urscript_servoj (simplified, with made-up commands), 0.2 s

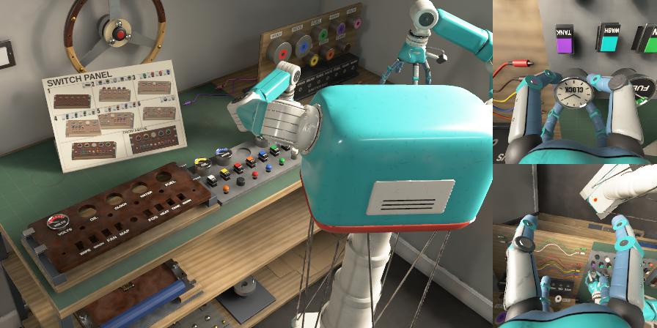R joints 81 48 -47 112 100 -111 -8, 387 -160 333, 0 0 -100, 0 100 0, 126, tips 0 -73 123, 72 0 123, 0 72 123, -72 0 123. L joints 57 23 -45 61 54 -93 28, 555 175 53, 0 0 -100, -99 17 0, 51, tips 0 32 123, 33 0 123, 0 -33 123, -31 0 123. Torso joints 538. Base. Camera -996 509 1111, 78 -11 -62, -9 -99 6
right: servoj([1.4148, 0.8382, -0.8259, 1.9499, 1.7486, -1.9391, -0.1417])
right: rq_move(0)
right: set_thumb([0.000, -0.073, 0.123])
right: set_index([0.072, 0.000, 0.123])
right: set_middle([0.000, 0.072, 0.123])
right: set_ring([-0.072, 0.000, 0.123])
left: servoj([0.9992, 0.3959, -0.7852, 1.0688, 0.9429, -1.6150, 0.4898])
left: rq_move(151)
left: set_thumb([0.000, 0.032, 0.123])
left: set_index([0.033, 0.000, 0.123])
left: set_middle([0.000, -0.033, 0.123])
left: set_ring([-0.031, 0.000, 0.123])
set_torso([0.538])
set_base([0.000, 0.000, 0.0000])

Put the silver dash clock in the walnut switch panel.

right: servoj([1.4147, 0.8385, -0.8257, 1.9507, 1.7488, -1.9390, -0.1411])
left: servoj([1.0117, 0.4167, -0.7698, 1.1171, 0.9572, -1.6602, 0.5099])
left: rq_move(181)
left: set_thumb([0.000, 0.012, 0.115])
left: set_index([0.006, 0.000, 0.112])
left: set_middle([0.000, -0.005, 0.112])
left: set_ring([-0.005, 0.000, 0.112])
set_base([0.000, 0.000, 0.0005])
